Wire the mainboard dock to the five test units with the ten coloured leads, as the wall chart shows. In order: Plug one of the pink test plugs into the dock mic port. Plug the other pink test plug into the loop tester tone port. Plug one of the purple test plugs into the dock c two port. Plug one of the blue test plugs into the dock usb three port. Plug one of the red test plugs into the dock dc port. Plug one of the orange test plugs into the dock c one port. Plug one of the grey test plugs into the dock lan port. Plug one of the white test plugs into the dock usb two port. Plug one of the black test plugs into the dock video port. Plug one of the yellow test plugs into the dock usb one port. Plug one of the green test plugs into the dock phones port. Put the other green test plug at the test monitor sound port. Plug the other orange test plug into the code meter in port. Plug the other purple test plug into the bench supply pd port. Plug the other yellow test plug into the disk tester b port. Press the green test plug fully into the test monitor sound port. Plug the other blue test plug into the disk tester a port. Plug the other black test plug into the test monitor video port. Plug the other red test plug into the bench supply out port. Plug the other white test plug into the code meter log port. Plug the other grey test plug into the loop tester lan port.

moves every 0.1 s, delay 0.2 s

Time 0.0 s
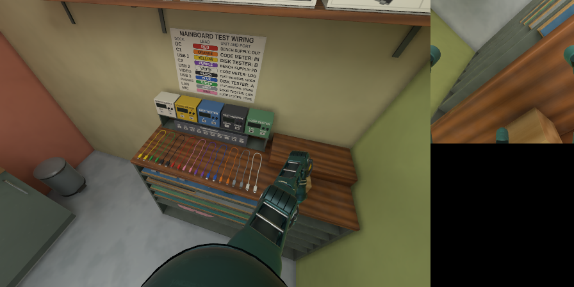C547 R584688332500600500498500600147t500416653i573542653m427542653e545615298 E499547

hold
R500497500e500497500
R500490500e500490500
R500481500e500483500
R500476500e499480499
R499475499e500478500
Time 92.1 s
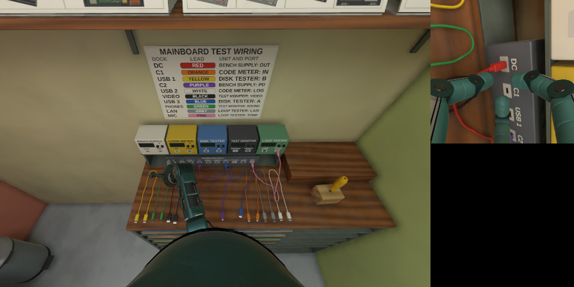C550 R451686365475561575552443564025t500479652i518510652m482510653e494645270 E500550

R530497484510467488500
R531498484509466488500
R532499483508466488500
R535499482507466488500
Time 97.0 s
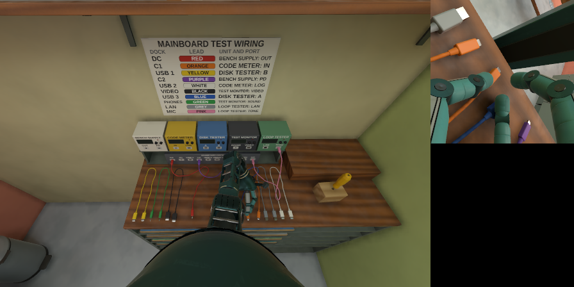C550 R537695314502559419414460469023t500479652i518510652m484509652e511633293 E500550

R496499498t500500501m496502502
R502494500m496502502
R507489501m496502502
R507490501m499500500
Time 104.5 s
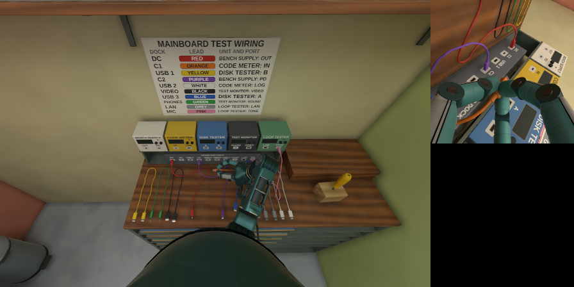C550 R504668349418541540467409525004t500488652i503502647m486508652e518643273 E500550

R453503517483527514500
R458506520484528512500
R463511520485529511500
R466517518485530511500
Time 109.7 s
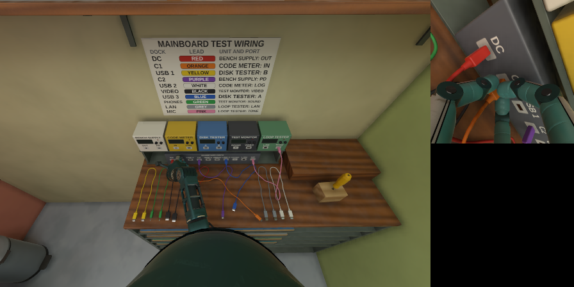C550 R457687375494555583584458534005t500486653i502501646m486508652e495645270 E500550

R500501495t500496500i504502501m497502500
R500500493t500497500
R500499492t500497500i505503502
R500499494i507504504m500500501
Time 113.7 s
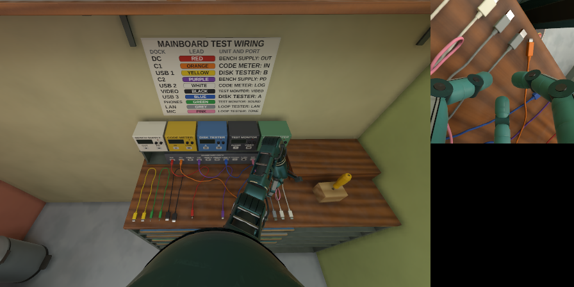C550 R563682330485588454409470473027t500478652i519511653m481511652e528630292 E500550

R502512475479487499500
R500509483484490499500
R498504491491495499500
R499501497
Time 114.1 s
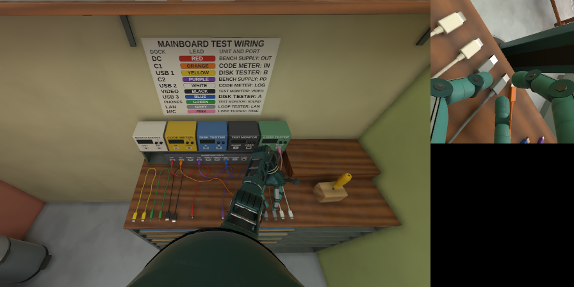C550 R566688318500567426414462466027t500478652i519511653m481511652e526628295 E500550

hold
hold
R494503502
R489507504
R488511505500501499500
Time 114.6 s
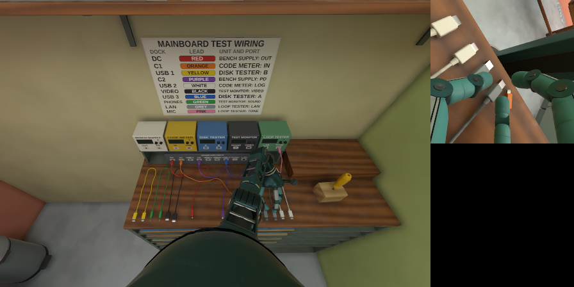C550 R566688316503563422415461465027t500478652i519511653m481511652e525628296 E500550

R490513504500502499500
R494514502500502500500
R496515499501502500500
R499511493501501500500
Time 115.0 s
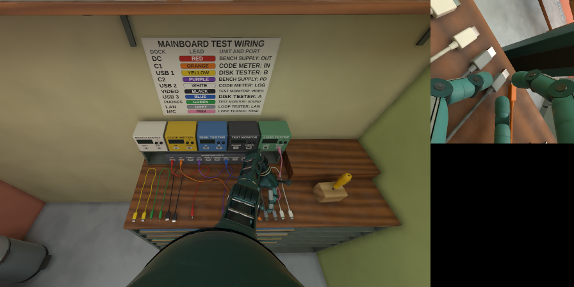C550 R562692318502563422414462467027t500478652i519511653m481511652e524626299 E500550

R499505488
R499501489
Rt500499501
R500501498
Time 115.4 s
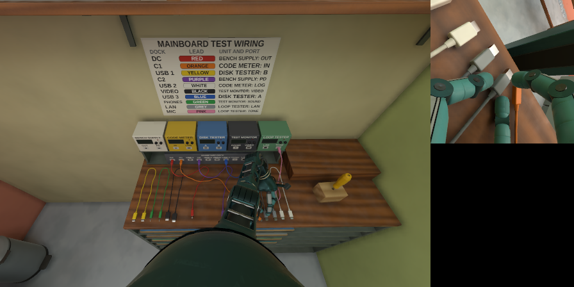C550 R561696315501563423413462468026t500479652i519511653m481511652e524627297 E500550

Rt500498501
Rt500501501i497499500m502499500
R500504499t500504501i496497500m507496501
R500507499m508495501
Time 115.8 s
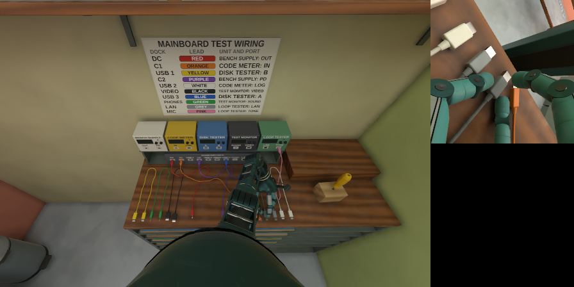C550 R561696314501563423413462468026t500479652i519511653m481511652e524628296 E500550

Rt500504500i495497500m504498500
Rt500498501i495497500m499501500
Rt500502499i497498498m504497497
Rt500504499i496498497m507496497
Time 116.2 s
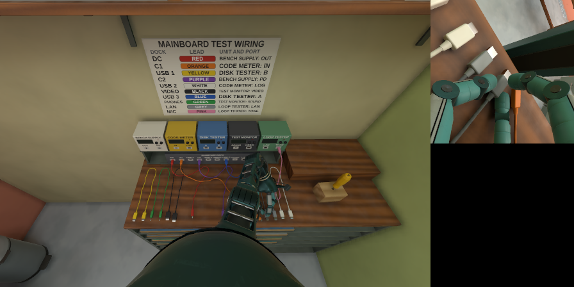C550 R561697315501563423413462468015t500484652i514508653m486508653e524627297 E500550

hold
Rt500503499
hold
hold
R503501508506502500500t500506497i496498498m511494495
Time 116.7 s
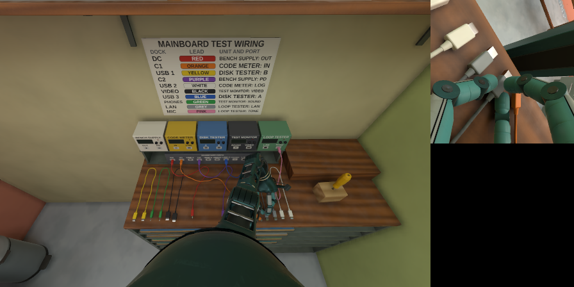C550 R561697315501563423413462468011t500485652i510506650m486508653e524627297 E500550

R507496518512505500500t500510495i492495495m515492492
R509488531518512501500
R508479538519518504500t500509496i497498498m512493493
R506469540519524508500t500505498i504502503m508495496
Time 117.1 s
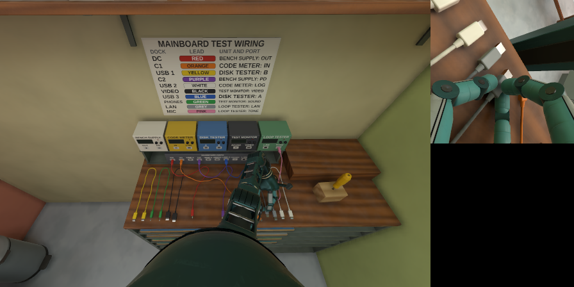C550 R562697318499569428412465467008t500484652i507504648m487507653e525628296 E500550

R503463536517527511500t500504499i506504504m507496497
R499460530514528514500t500505498i505503503
R496459524511528515500t500507497i501500500m509495495
R496456522511529516500t500508496i498499498m510494494
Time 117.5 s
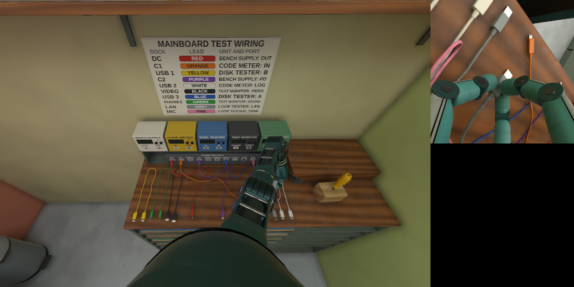C550 R563684335468584456409460490009t500484652i507504649m487508653e533620301 E500550

R498453523512528516500t500509496i496498498m512493494
R500454525514528515500t500510495i496497497m513493493
R501458527514528515500t500511495i496497498m514492492
R499471524512528516500
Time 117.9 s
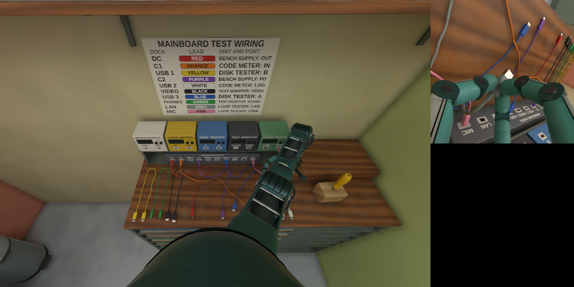C550 R561666346439578488421441516008t500484652i505503647m487507653e543612301 E500550

R496484520511527517500
R493496515510528518500
R492501512509528517500
R491504508507529517500
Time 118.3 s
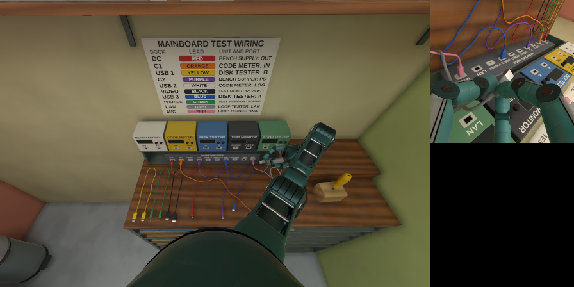C550 R559655356426562527446422531005t500485652i502501646m487507653e550612297 E500550

R490505505504529518500
R490505502501529518500
R492506501498529518500t500509496i502501501m512493494
R492509501494528517500t500510495i501500500m513492492
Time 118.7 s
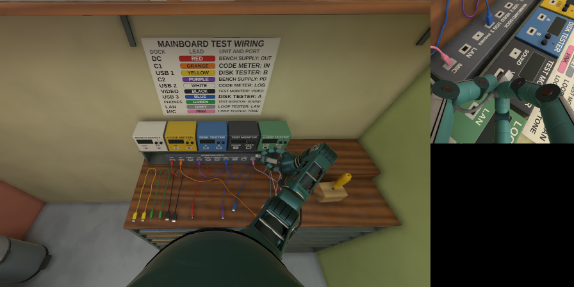C550 R556655360430543558477411538005t500485652i502501646m487507653e547624287 E500550

R492513502490528516500t500509496i502501501m512493494
R490523501486527516500t500506497i505503503m507495496
R487533500484526516500t500504498i506504504m506496497
R484541501484525515500m506496497
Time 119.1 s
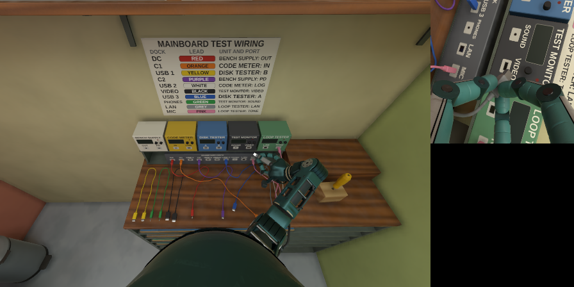C550 R553659362453535581520415548006t500484652i503502646m487507653e539634278 E500550

R483543503484526514500t500505498m506496497
R482539510484527514500m506496497
R483531516485527514500m506496497
R486522516486526514500i499500499m507495496
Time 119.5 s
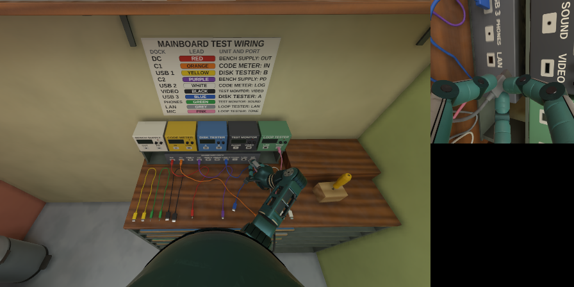C550 R547676363475547585555435552011t500484652i509505650m487508653e530640273 E500550

R490515511488525513500t500507497i498499499m508494496
R492509508491520510500t500508496i497498498m510494495
R494506506494514506500t500505498i501500500m506496497
R497502504497508503500m506496497
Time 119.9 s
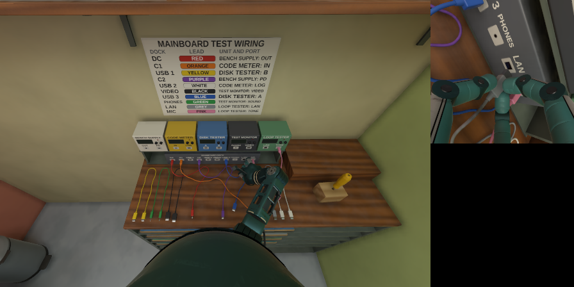C550 R542685368496560580582456537010t500484652i508504649m487508653e524641273 E500550

Rm506496497
R500500500m506496497
hold
R500500500
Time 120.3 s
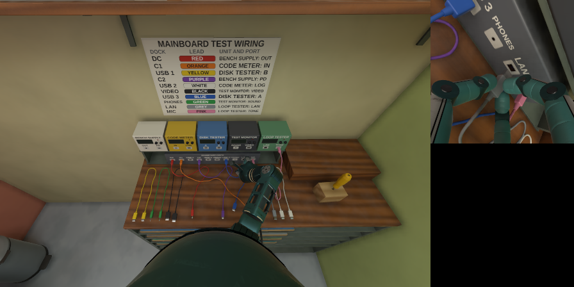C550 R541686370501563578587461531011t500484652i509505649m487508653e522642273 E500550

R500500503501500500500
R500500506502501500500
R500500506
R500500504
R500499503
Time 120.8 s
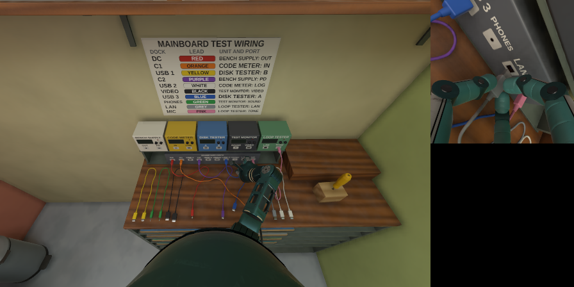C550 R541686371501562579587460530011t500484652i509505649m487508653e522642274 E500550

R500499503m506495497
R500500503m505495497
R499500503m505495497
Rm505495497
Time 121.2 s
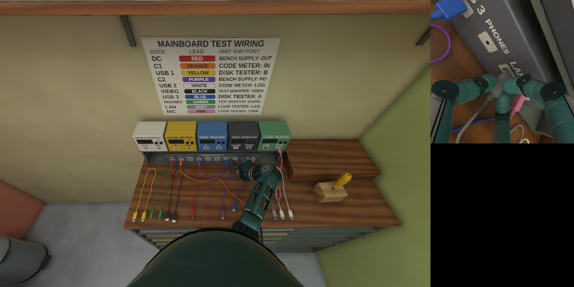C550 R541686372502562579587460529011t500484652i509505649m487508653e523641275 E500550

Rm506495497
Rm505495497
Rm505495497
Rm505495497
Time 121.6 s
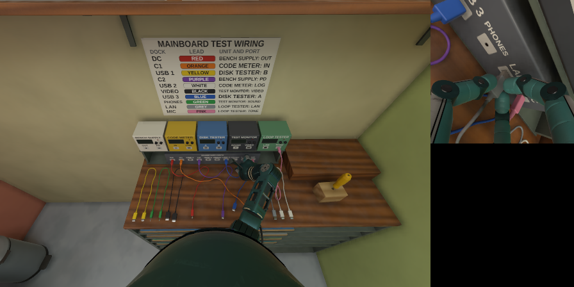C550 R541686373501562579587460529011t500484652i509505649m487508653e523641276 E500550

Rm505495497
Rm505495497
Rm505495497
Rm505495498
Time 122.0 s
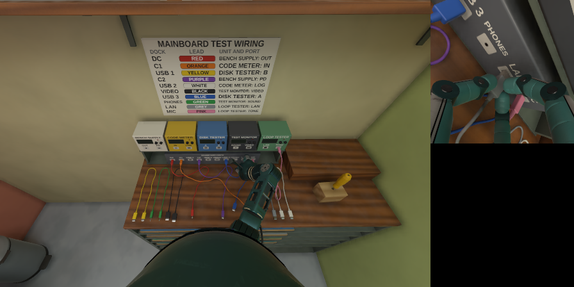C550 R541686373501562579587460529010t500484652i509505649m487507653e523641276 E500550

Rt500506497m505495497
R500501502t500508496i497498498m508493495
R500501503t500511495i493496497m513491493
R500500505t500512494i492495495m514490491
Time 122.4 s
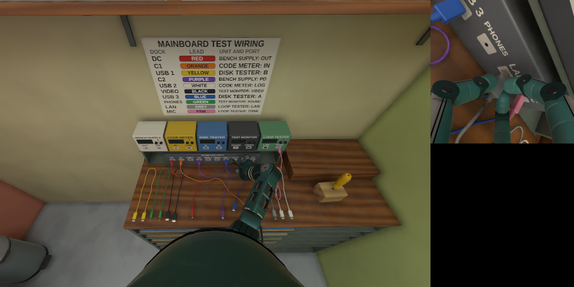C550 R541686373501562579587460529011t500484652i509505649m487508653e523641276 E500550

R500500506t500514493i491495495m517488490
R500500507t500516491i492495494m520487487
R500501508t500518490i492495494m522485485
R500501509t500520489i491495493m525484483
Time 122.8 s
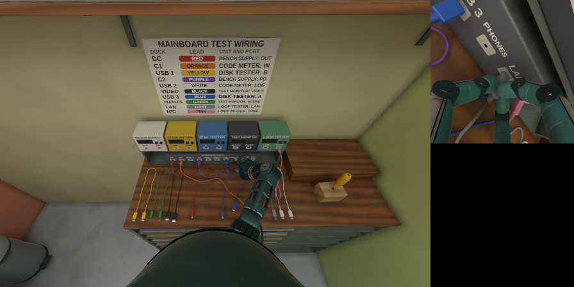C550 R541686374501562579587461530004t500485651i501501645m487507652e523640277 E500550

R500501510t500522487i489494491m527482480
R500501512m527482480
R500501514i489494492m527483480
R500501514m527482480
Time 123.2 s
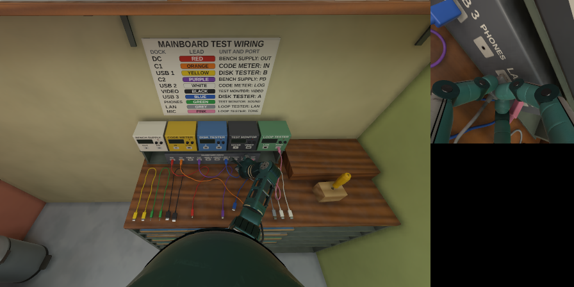C550 R541686376501562578587461530002t500485651i500500644m487507652e524640279 E500550

Rt500521488m529483479
hold
hold
R501500502t500519489i492495494m527485481
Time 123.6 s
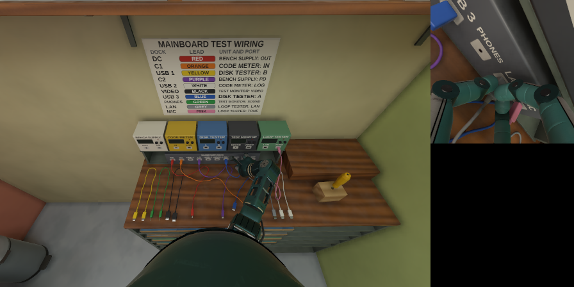C550 R541686378501562578587461530003t500485651i499499643m487507652e524639281 E500550

R501500496t500517491i495497497m524486484
R500500496t500515492i497498498m522487486
Rt500514493i498499499m520488487
R500499497t500512495i501500501m517490490
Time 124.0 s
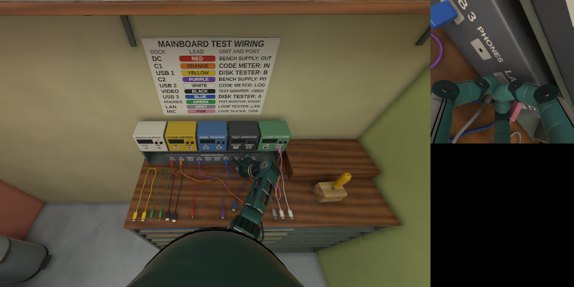C550 R541686376501562579587460529003t500485651i499499643m487507652e524640278 E500550

Rt500510496i503501502m515491492
Rt500511495i501501501m516491491
R500500498t500512494m517490490
Rt500509496m513493493
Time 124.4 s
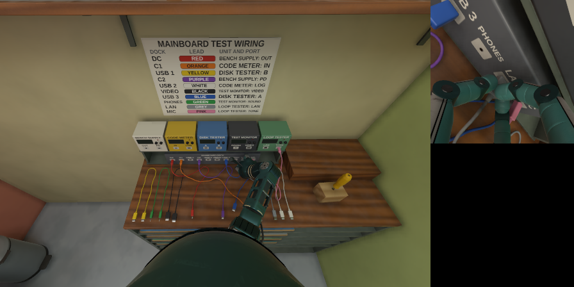C550 R541686375501561579587460529003t500485652i500500644m487507653e523640277 E500550

R500500500t500503499m504497498
R500500502t500499500m499500500
Rt500499500i501501500m499501500
R500500499t500498500i502501500m499501500
R500501497t500498499i503502500m498501499
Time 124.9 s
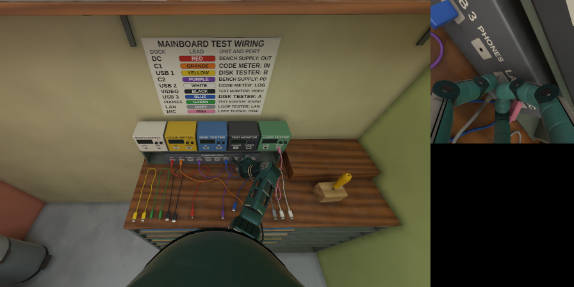C550 R541686376501561579587460529005t500484653i500500645m486508653e524640278 E500550

R500501495t500496500i504502501m497502500
R500500493t500497500m497502500
R500500492t500499500i506503503m497502500
R500500494i509505505
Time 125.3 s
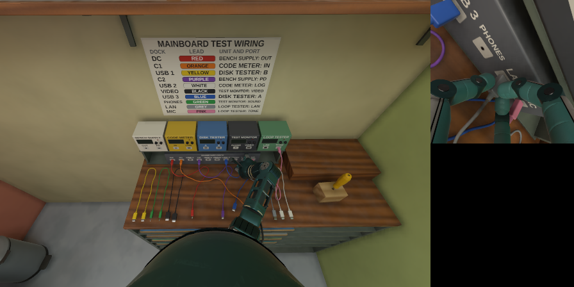C550 R541686375501562579587460529009t500481652i502501645m485509653e523640277 E500550

Ri510506505
R500500500i509505504m500500499
Ri506503503
R500499499t500498500i505503502m499501500
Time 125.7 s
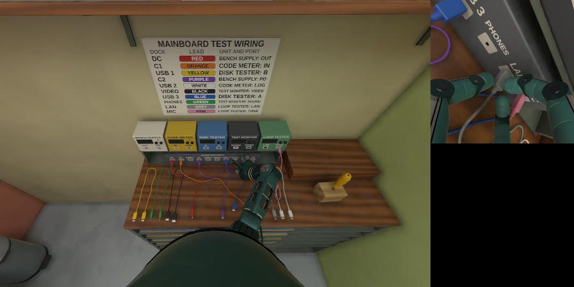C550 R541686373502561579587460529020t500480652i511506649m481511653e523641275 E500550

R500491493i504502501
R501483486501497499500
R505483487505489493500
R510486491509480487500
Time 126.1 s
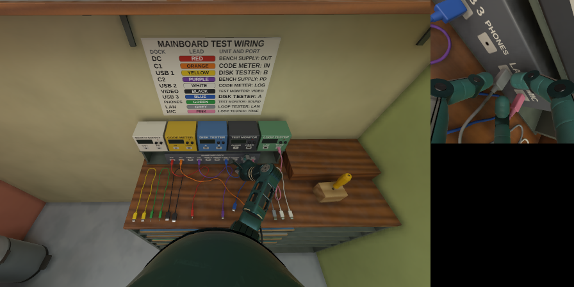C550 R541685371501562579587460529026t500478652i518510652m481511652e522641274 E500550

R513487491511475483500
R514484489512473482500
R516478486513472481500
R518471485513472481500
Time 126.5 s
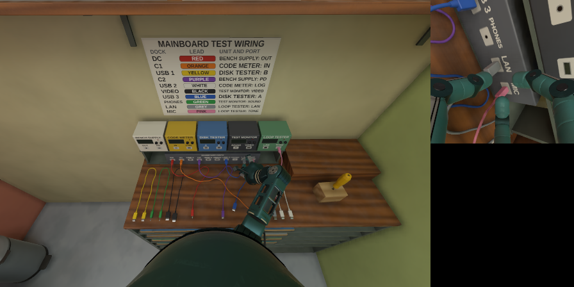C550 R544678367491553584571444543028t500478652i519511652m481511652e525642272 E500550

R519466489513473481500
R519465495514473481500
R518469497513473480500
R517475495511473479500
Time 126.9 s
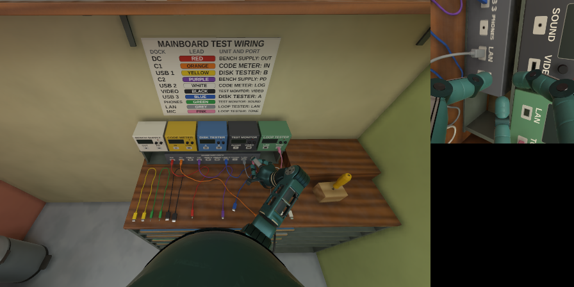C550 R551667362470542585534421551028t500478652i519511652m481511652e531640273 E500550

R516484492508472479500
R517490490506471479500
R519494489502471479500
R520496490499472478500
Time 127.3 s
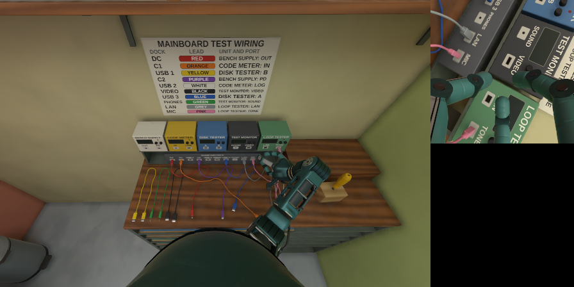C550 R557657359450541576491410542028t500478652i519511652m481511652e539634278 E500550

R521497489495472479500
R520497488492471480500
R519497487489471481500
R518500485487472481500
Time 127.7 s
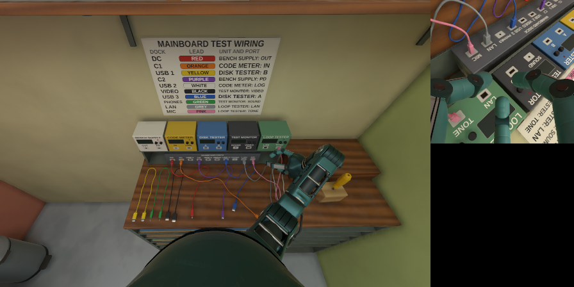C550 R565655354437557553450419530028t500478652i519511652m480511652e547625285 E500550

R517506483485472482500
R515512480484472483500
R513519479482472485500
R512525477481472486500
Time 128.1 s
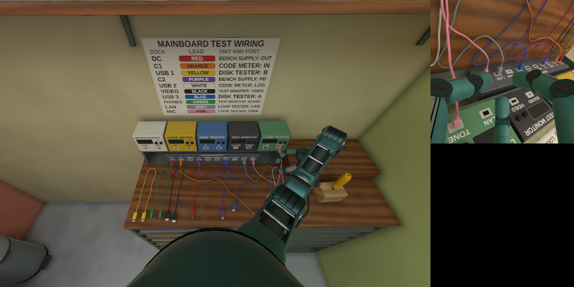C550 R574656347441579516422439516028t500478652i519511652m480511652e550615293 E500550

R513526478481472487500
R513525478481472487500
R512523477480473488500
R509522474479473489500
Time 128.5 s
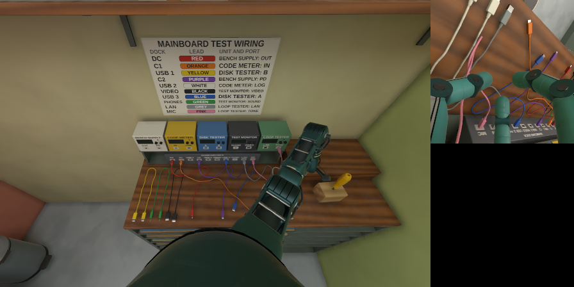C550 R580665337460588474410458495028t500478652i519511652m480511652e547613299 E500550

R504519472478475492500
R500516471477478495500
R498512477480484497500
R497510483485488498500
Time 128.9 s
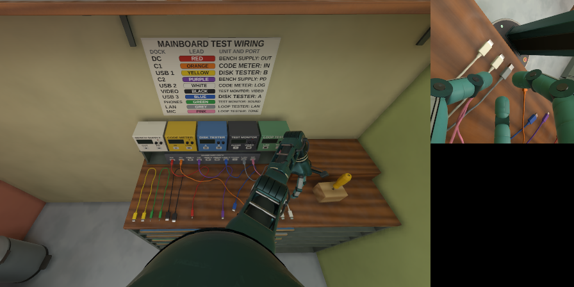C550 R585674325489579439410466471028t500478652i519511652m480511652e540617300 E500550

R497506491492493499500
hold
R500500500
hold
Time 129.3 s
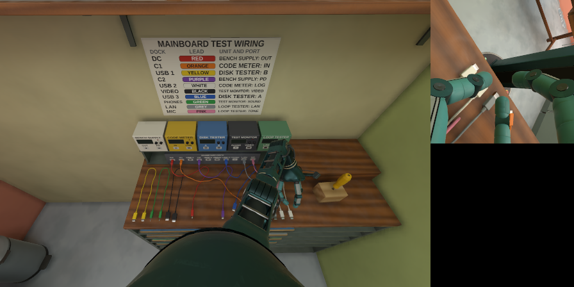C550 R584677318504564423415462464028t500478652i519511652m480511652e535620299 E500550

hold
R500505500e501504501
R500513500e501512501
R500521500e501518501
R500524500e501520501
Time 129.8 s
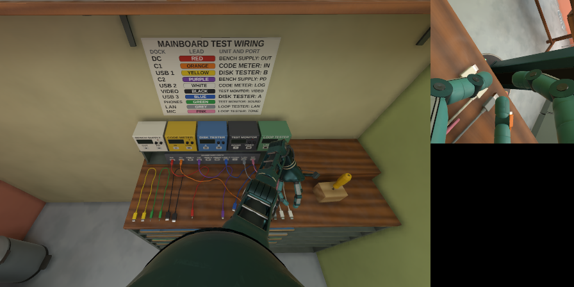C550 R584677317505563423415462463028t500478652i519511652m480511652e535620299 E500550

R500521500e500520501
R500515500e500520499
Re500512499
hold
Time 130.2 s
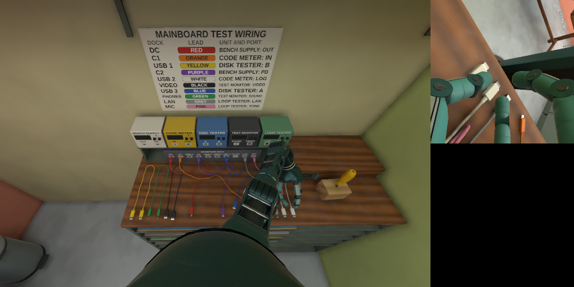C550 R584679317505563423415461463028t500478652i519511652m480511652e535621299 E500550

hold
hold
hold
R494503501500501500500
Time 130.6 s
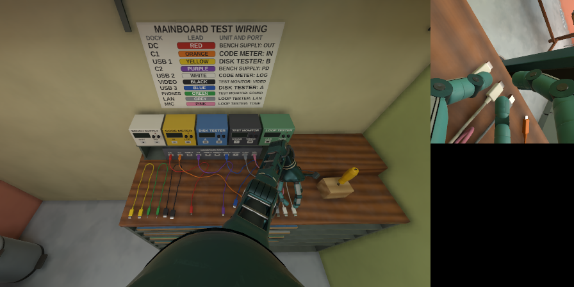C550 R584677317505563423415461463028t500478652i519511652m480511652e535620299 E500550

R488506502
R486510503500502500500
R489513503500502500500
R494515502500502500500
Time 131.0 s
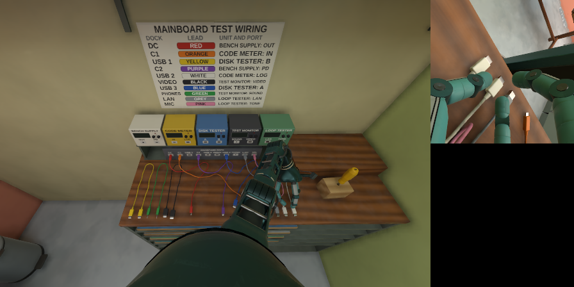C550 R581679318504563423415461464028t500478652i519511652m480511652e534621299 E500550

R496515498
R499510493500501500500
R499505487
R500502489
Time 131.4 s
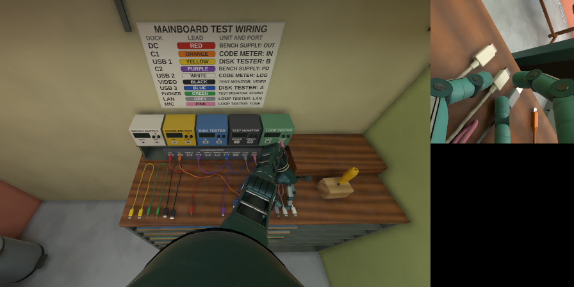C550 R579685318502563422414461466028t500478652i519511652m480511652e534618302 E500550

hold
R500501498t500499501
Rt500498501
hold
